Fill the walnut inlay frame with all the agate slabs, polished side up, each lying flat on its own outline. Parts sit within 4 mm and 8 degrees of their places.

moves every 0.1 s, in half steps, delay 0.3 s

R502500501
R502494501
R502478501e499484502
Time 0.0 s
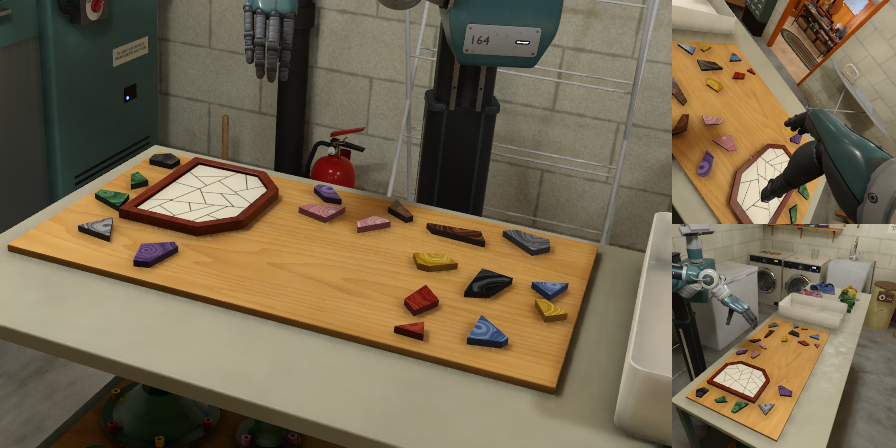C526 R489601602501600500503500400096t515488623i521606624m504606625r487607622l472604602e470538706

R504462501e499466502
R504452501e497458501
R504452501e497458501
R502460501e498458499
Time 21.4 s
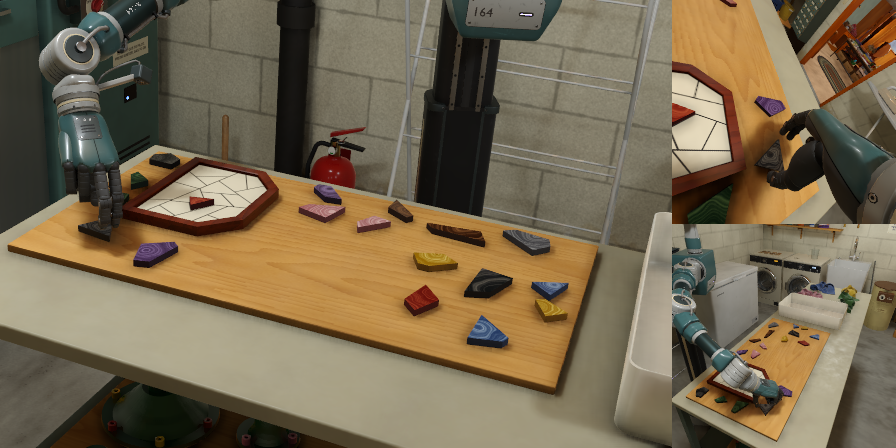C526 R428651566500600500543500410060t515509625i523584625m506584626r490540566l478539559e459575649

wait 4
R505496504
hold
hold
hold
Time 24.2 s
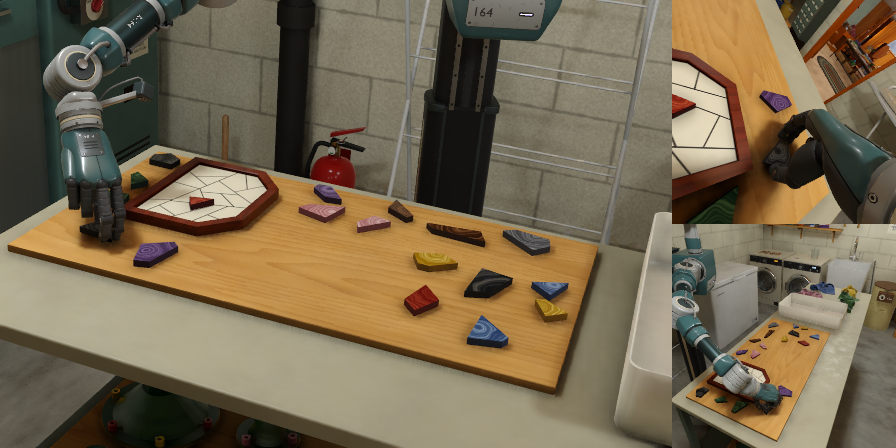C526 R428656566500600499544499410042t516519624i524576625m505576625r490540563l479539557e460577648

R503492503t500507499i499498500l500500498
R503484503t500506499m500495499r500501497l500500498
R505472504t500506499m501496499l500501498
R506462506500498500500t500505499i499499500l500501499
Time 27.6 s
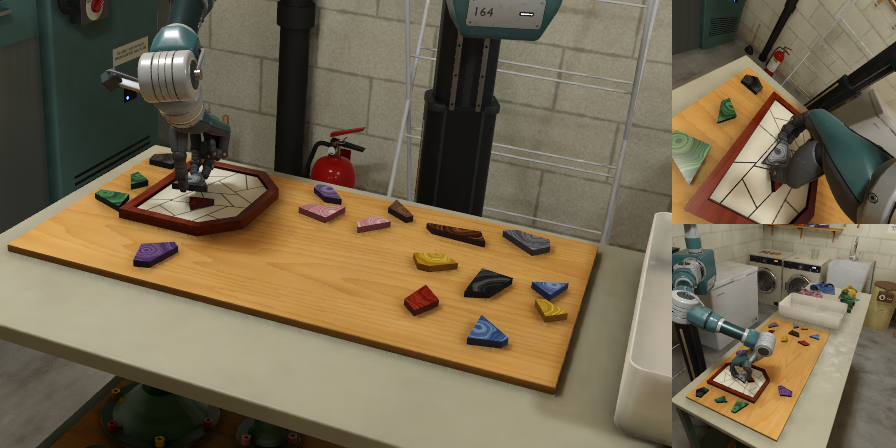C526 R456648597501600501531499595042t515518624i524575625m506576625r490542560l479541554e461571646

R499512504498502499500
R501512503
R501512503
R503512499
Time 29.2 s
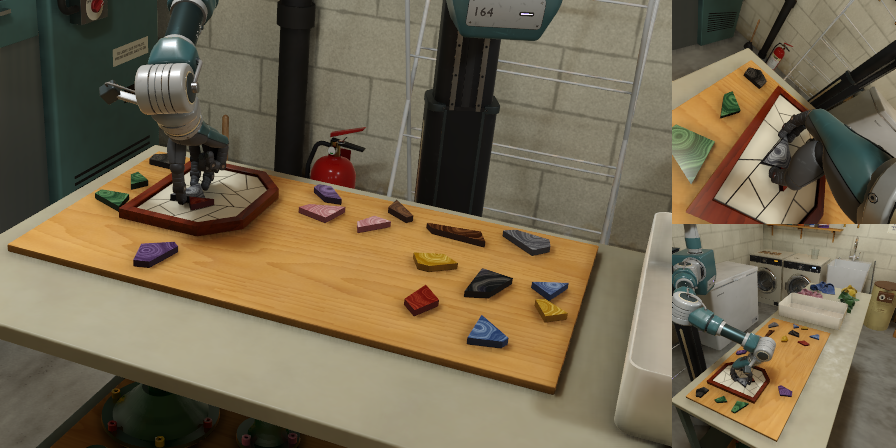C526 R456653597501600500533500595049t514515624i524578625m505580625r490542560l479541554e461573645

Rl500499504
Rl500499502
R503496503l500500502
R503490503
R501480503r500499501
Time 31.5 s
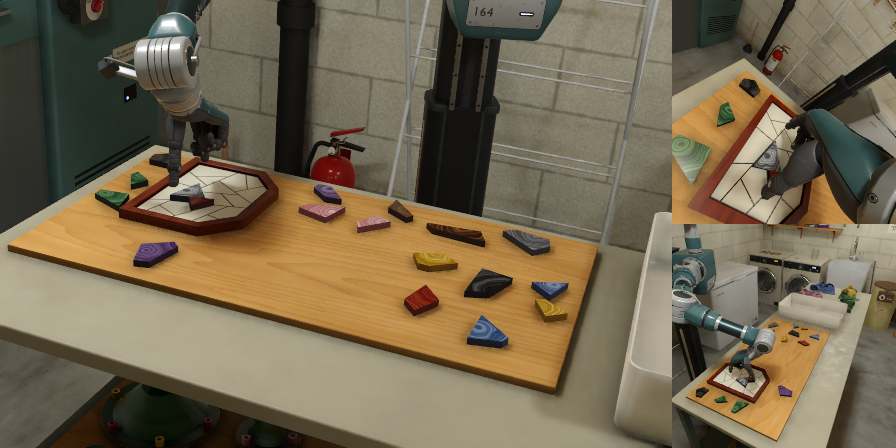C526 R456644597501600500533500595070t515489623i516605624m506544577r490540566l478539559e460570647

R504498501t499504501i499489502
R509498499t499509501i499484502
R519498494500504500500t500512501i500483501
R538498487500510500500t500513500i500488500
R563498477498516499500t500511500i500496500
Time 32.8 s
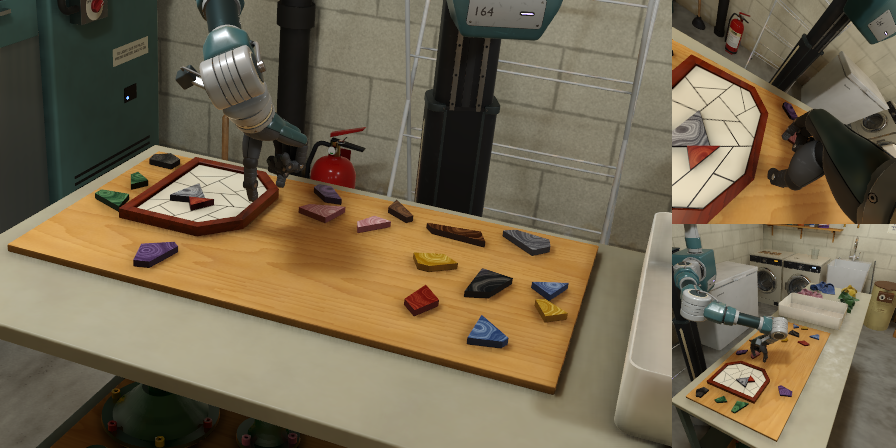C526 R493645580501600500563500578029t516516624i516576625m506543574r491540565l478539559e467571634

R624500451498532499500e539504452
R622500450498532499500e543504453
R620502452498532499500
R613506453498530499500
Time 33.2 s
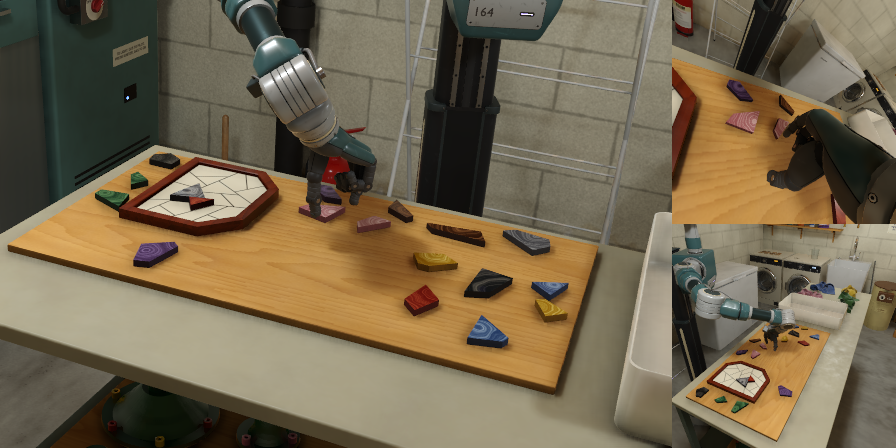C526 R519645569500600500580500560039t515510625i515584625m506543574r491540566l479539560e475572624

R595516462498526499500
R571520471498520499500
R544522483498514499500
R523518493
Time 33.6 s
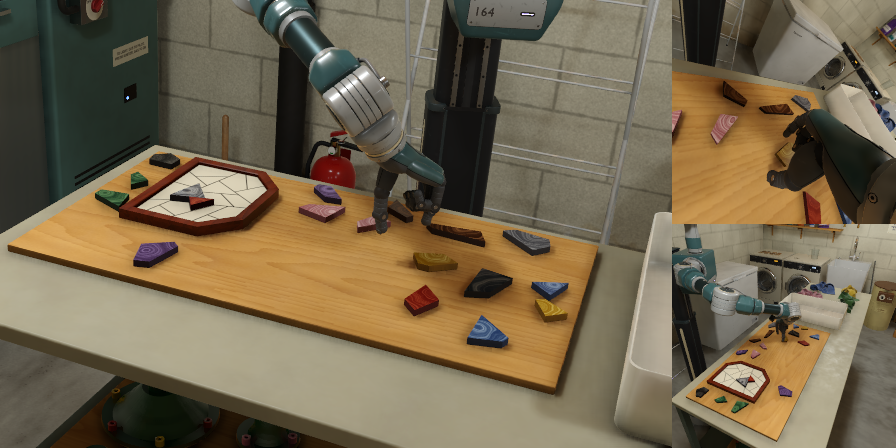C526 R542647560500600500591500542039t515510625i515584625m506543574r491540566l479539560e485574614

R509512499
R504506501498500499500
R501502503
hold
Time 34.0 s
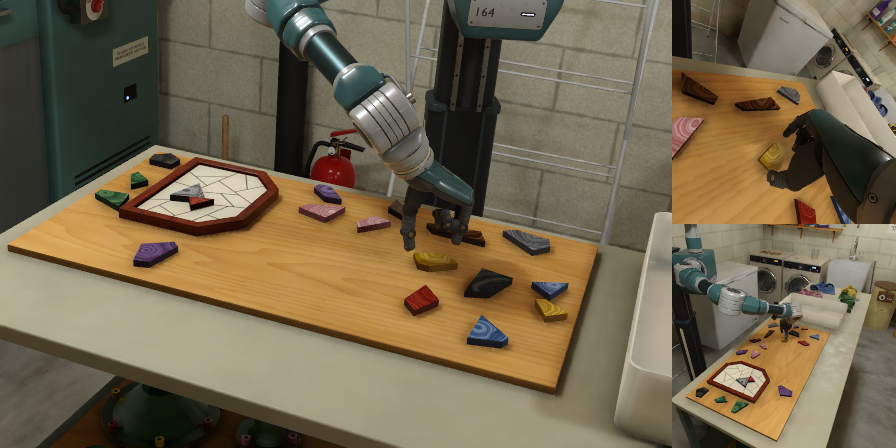C526 R549651557500600500593500536039t515510625i515584625m506543574r491540566l479539560e488576611

hold
R502504501
R504510501
R503516503
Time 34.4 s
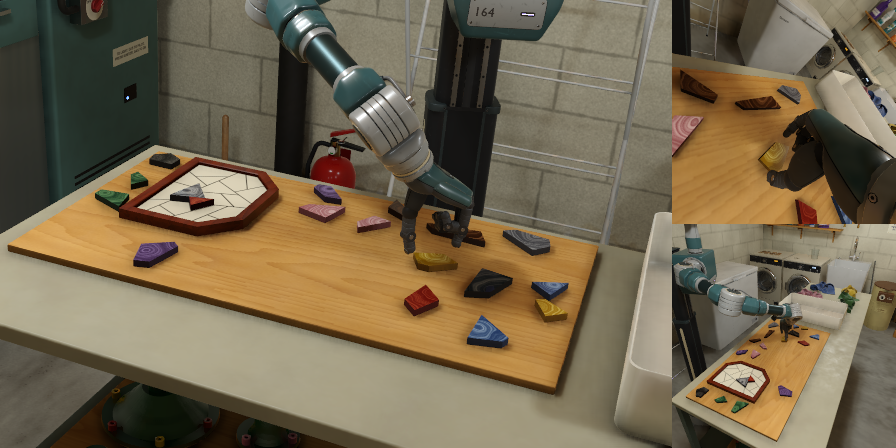C526 R548651557501600499593500536039t515510625i515584625m506543574r491540566l479539560e488576611

R503520503t500503500i500497500
R501518503t500504499i500496500r500500499l500500499
R501510503t500506499i500495500m500500497r500500497l500500498
R501502503500500500500t500501500i500498500m500501500r499500500l501500500
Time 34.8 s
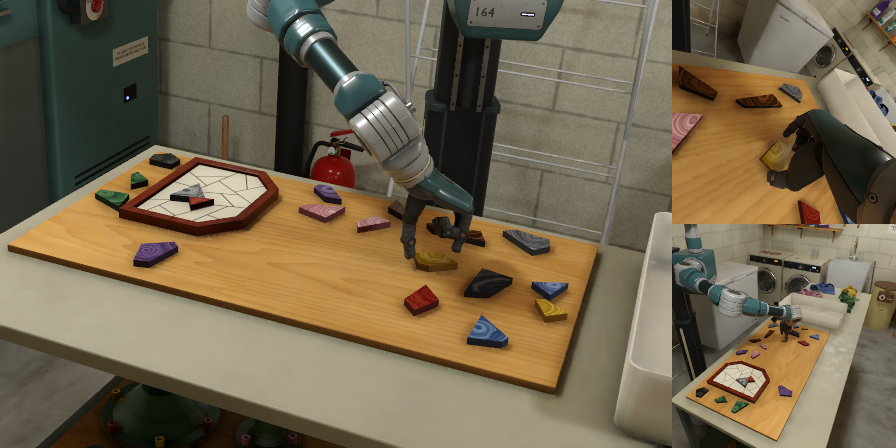C526 R549654557501600499593500536039t515510625i515584625m506543574r491540566l479539560e489578611

Rm500500501l500500501
Rt500501500i500498500r500500502
Rt500504500i500495500
Rt500505500
Rt500505500i500495500
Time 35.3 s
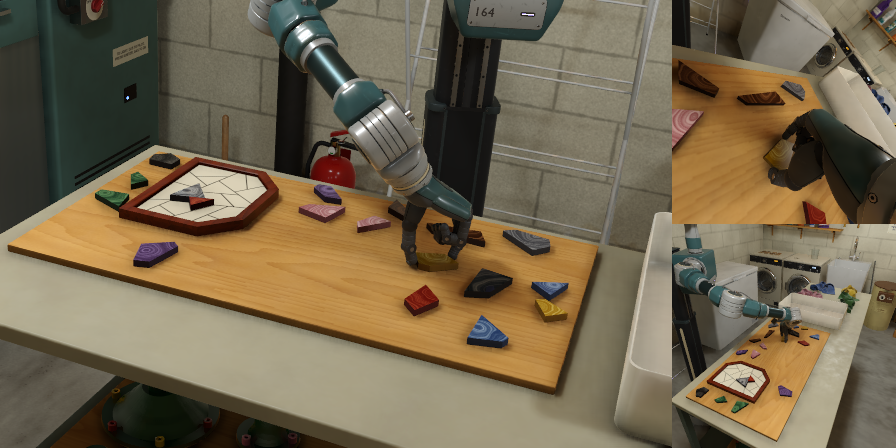C526 R549656557501600500593499536032t515514624i515579625m506543574r490540566l478539560e489579611

Rt500503500i500497500m500500499r500500499l501500499
Rt500504500i500496500m500500497r500500497l501500498
Rt500505499i500495499l501500497
Rm500500497r500500497
R501500503m500500497r500500497l500500498
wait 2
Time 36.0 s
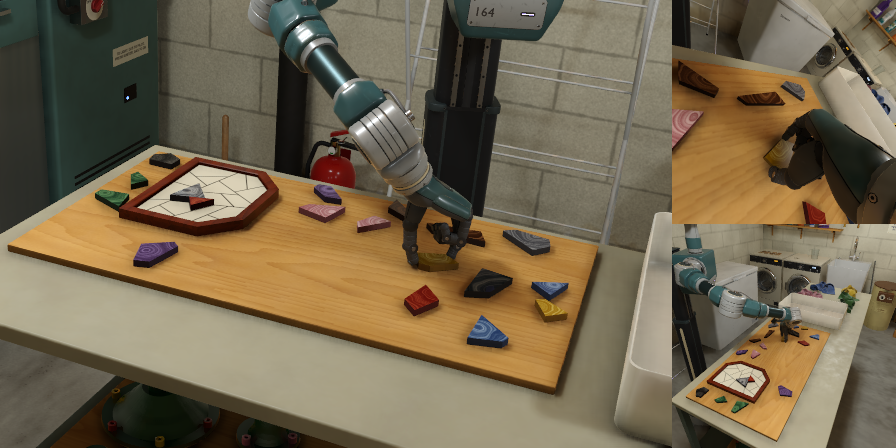C526 R549656557501600500593499536029t515516624i515577625m506544571r490540563l479539557e489579611

R501494503t500505500m500500498r500501499l500501499
R501486503
R501472503
R497462503500498500500
R480458510500492500500t500503500i500497500r499501499
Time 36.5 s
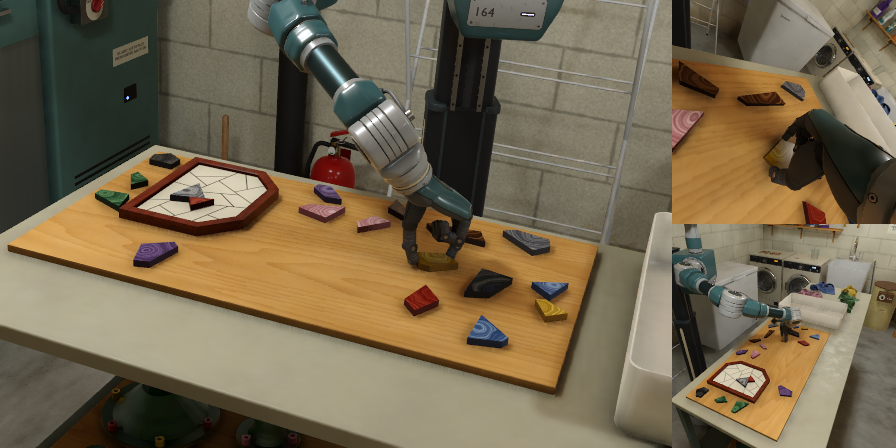C526 R549655557501600500593499536027t515517624i515576625m506544568r491540561l479540555e489578611

R456460519500484500500t500503500
R420470530500474500500i500498501m500500507r500499506l500499505
R430484527502478501500t500503500i500498501r500499506
R466494514502490501500t500503500i500497500
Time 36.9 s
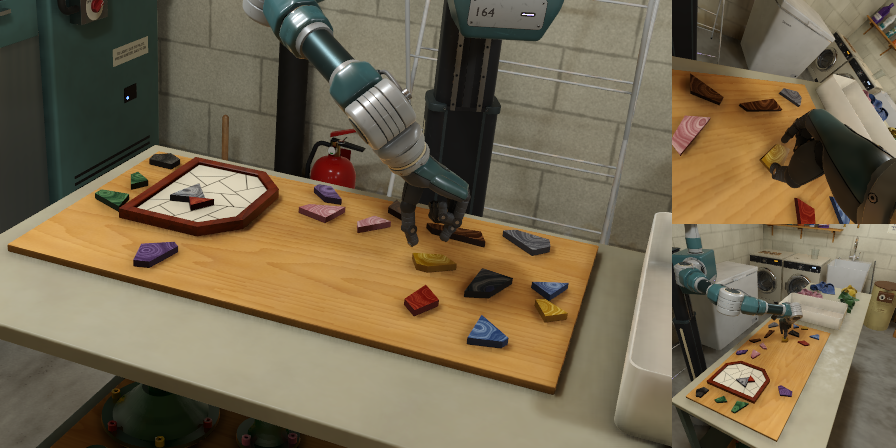C526 R544647559501600499591500541020t515522624i515571625m506544568r490541560l479540555e485575613

Rt500504500i500495500
R506500502t500504500i500495500
R503500503500500500500t500504500
Rt500503500i500495500
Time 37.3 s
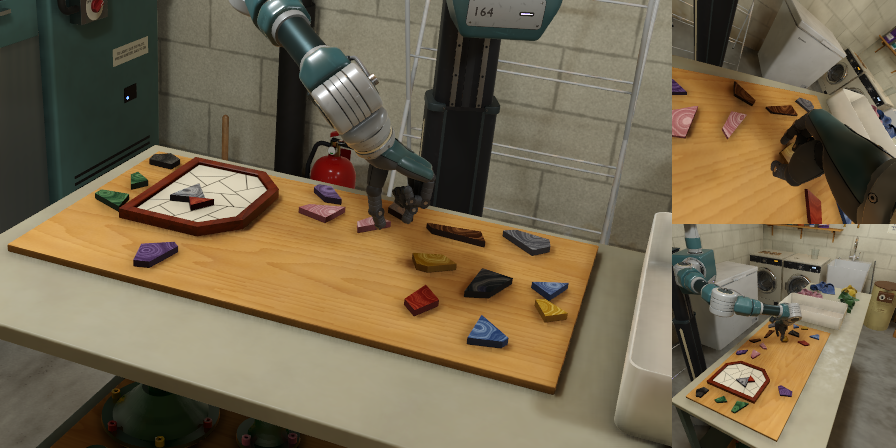C526 R534645562501600500586499550015t515526624i515568625m506543574r490540566l478539560e482574617

Rt500503500i500495500
Rt500496500i500504500
Rt500490500i500512500
Rt500484500i500517500
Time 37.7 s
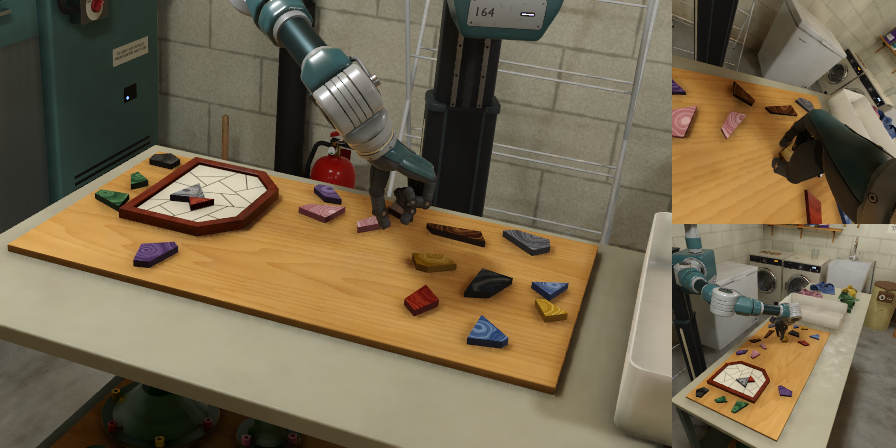C526 R534645562501600500586499550009t515530624i515562626m506543575r490540566l478539560e481574617

Rt500483500i500517500
hold
hold
hold
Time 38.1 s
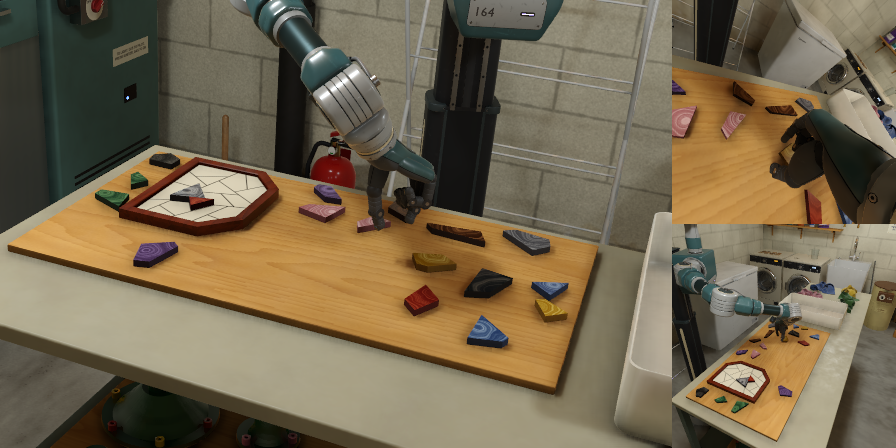C526 R534645562501600500586499550030t515516624i516578626m506544575r490540566l478539560e481574617

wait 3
R501496503
hold
R503494503
hold
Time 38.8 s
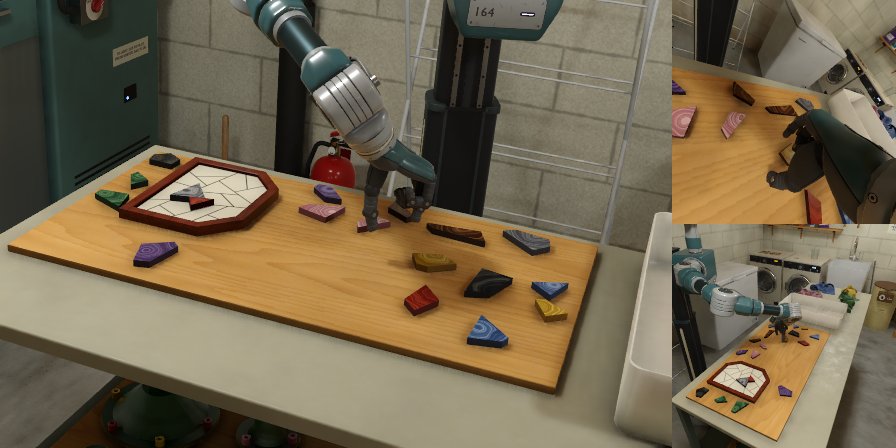C526 R534645562501600500586499550040t515509624i516584626m506544575r490540566l478539560e481574617

R501496503
hold
hold
hold
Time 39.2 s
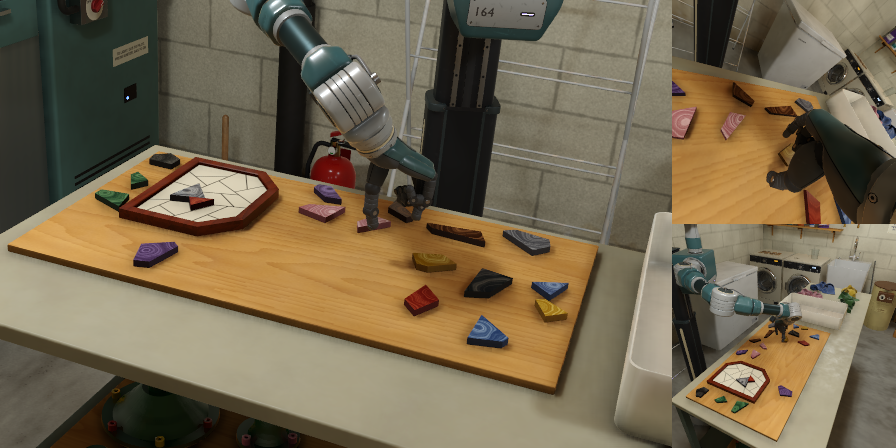C526 R534644562501600500586499550040t515509624i516584626m506544575r490540566l478539560e481573617

R504492501
R504484501
R504472501
R504462501
R513456498
R521456494
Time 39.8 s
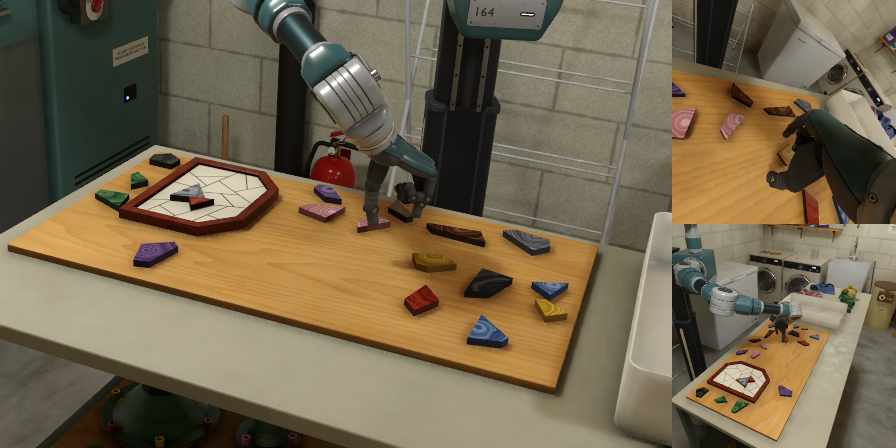C526 R534642562501600500586499550040t515509624i516584626m506544575r490540566l478539560e481572617

R528466492
R528478491
R523490493
R516498495
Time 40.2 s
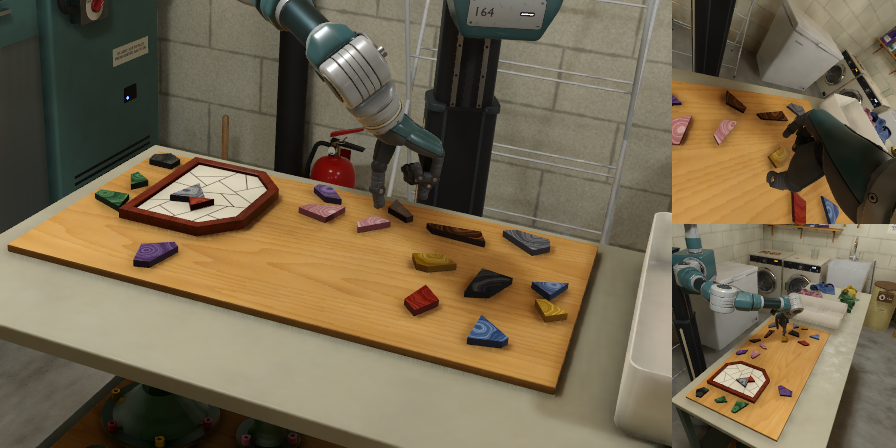C526 R537633561501600500586499550040t515509624i516584626m506544575r490540566l478539560e482569616

hold
hold
hold
hold
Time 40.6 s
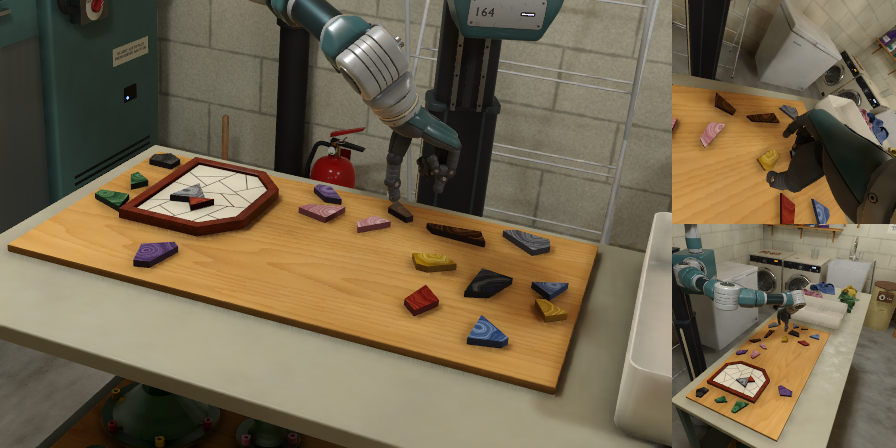C526 R541632559501600500586499550040t515509624i516584626m506544575r490540566l478539560e485569614

R503498503
R506504502500502500500
R511512499500506500500
R518530498500512500500
R525550494499518502500
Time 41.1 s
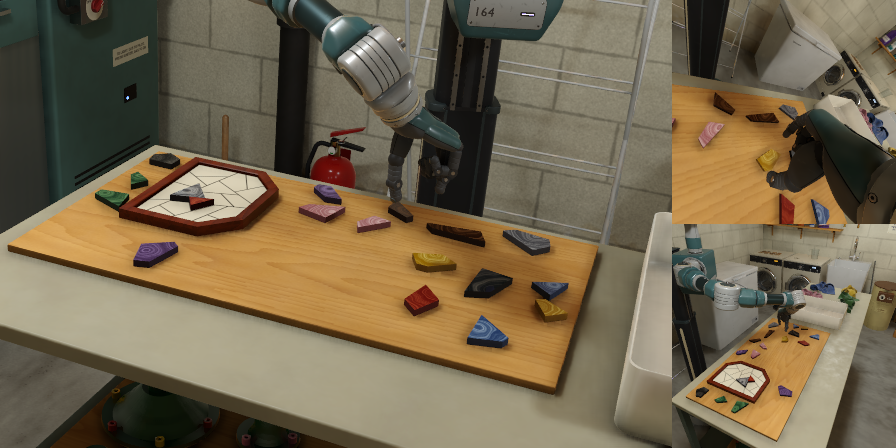C526 R542632559501600500587499550040t515509624i516584626m506544575r490540566l478539560e485569614

R528564492499520502500
R525566494498518499500
R518556496498514499500
R509538499
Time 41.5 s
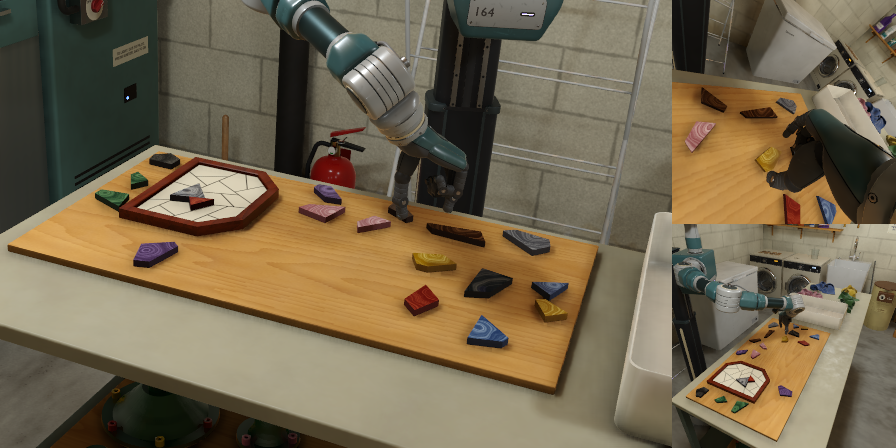C526 R546642557500600500592500540040t515509624i516584626m506544575r490540566l478539560e486573613

R504520501
hold
hold
hold
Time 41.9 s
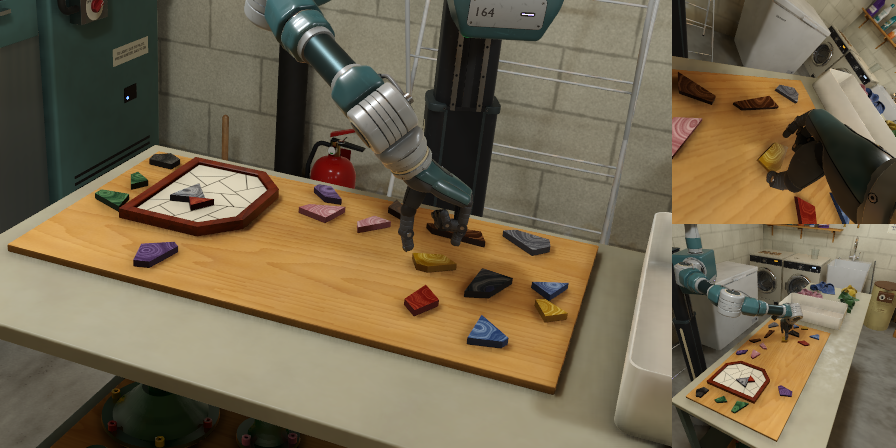C526 R548651556501600500594499534040t515509624i516584626m506544575r490540566l478539560e488577612

R501504503
R501512503
R502518501
R502520501t500504500i500497500
R502518501t500505500m500500499r500500499l501500499
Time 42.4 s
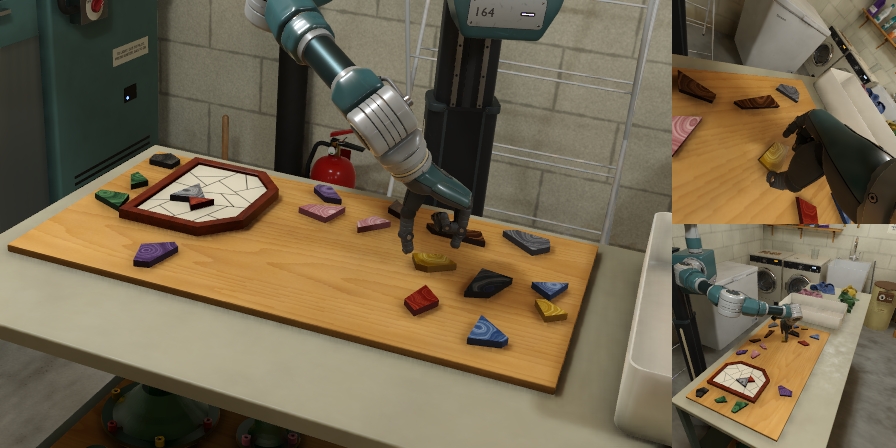C526 R548652557501600500594499534040t515509624i516584626m506544575r490540566l478539560e488578612

R501512503t500506500i500495500m500500497r500500497l501500497
Rt500501500i500499500m500500499r501500500l501500500
Rm500500501r500500501l500500501
Rt500501500i500497500
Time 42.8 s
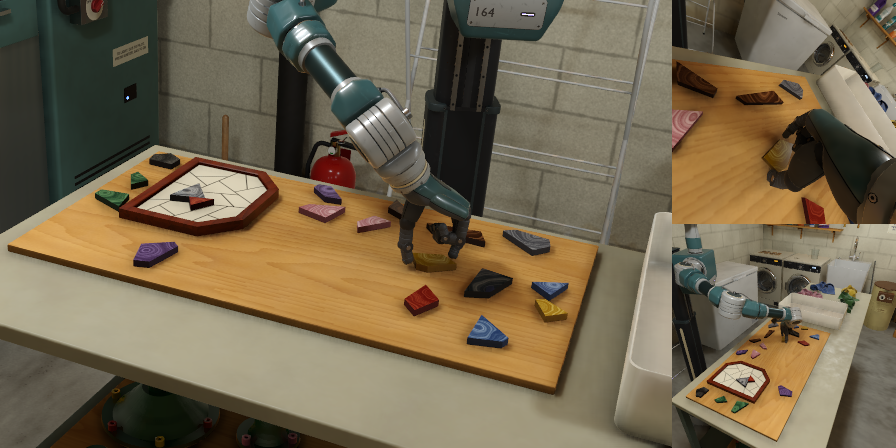C526 R548656556501600500594499534035t515512624i516581626m506544574r490540566l479539560e489580611

Rt500504500i500495500
Rt500505500
Rt500504500i500498500
Rt500503500i500497500m500500499l500500499
Rt500504499i500495499m500500497r500500497l500500497
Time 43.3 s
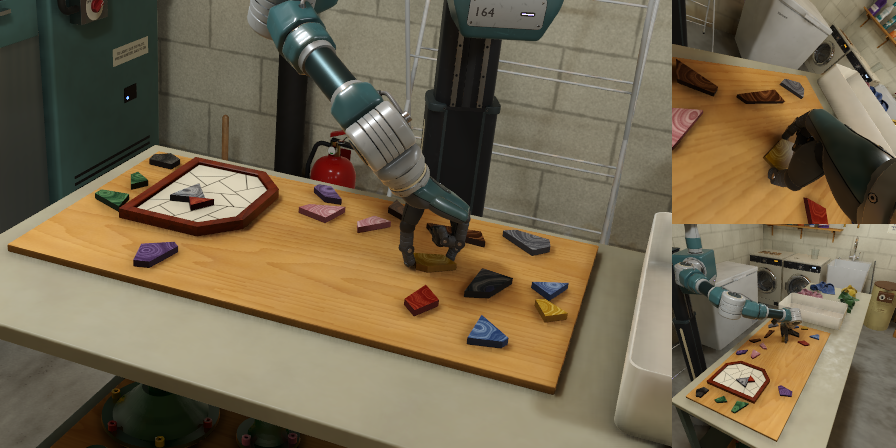C526 R548656556501600500594499534030t515516624i515577626m506544574r490540566l479539560e489580611

Ri500494499
Rm500500497r500500497
Rt500505500m500500497r500501497l501501498
Rm500500497
Rl500501498
hold
